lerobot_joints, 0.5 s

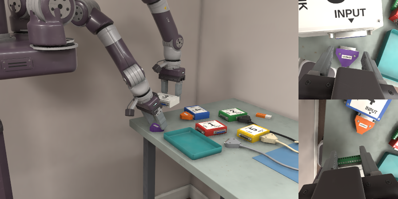R joints -10 62 14 72 0 31 -14, 531 -103 98, 1 1 -100, 41 -91 0, 51. L joints -55 60 58 26 -51 33 107, 423 -167 31, 47 6 -88, 16 -99 1, 66. Torso joints 831. Camera -143 -1059 471, 49 82 -31, 86 -51 1
{"right_j1.pos": -10.4, "right_j2.pos": 61.7, "right_j3.pos": 14.2, "right_j4.pos": 72.2, "right_j5.pos": 0.4, "right_j6.pos": 31.3, "right_j7.pos": -14.3, "right_grip.pos": 55, "left_j1.pos": -55.2, "left_j2.pos": 60.2, "left_j3.pos": 58.0, "left_j4.pos": 25.7, "left_j5.pos": -51.1, "left_j6.pos": 32.9, "left_j7.pos": 107.5, "left_grip.pos": 70, "t1.pos": 830.5}

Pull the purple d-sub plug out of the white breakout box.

{"right_j1.pos": -10.5, "right_j2.pos": 71.5, "right_j3.pos": 14.0, "right_j4.pos": 64.9, "right_j5.pos": 0.3, "right_j6.pos": 29.2, "right_j7.pos": -14.2, "right_grip.pos": 40, "left_j1.pos": -51.2, "left_j2.pos": 35.8, "left_j3.pos": 81.7, "left_j4.pos": 33.1, "left_j5.pos": -62.1, "left_j6.pos": 27.4, "left_j7.pos": 116.3, "left_grip.pos": 70, "t1.pos": 830.6}
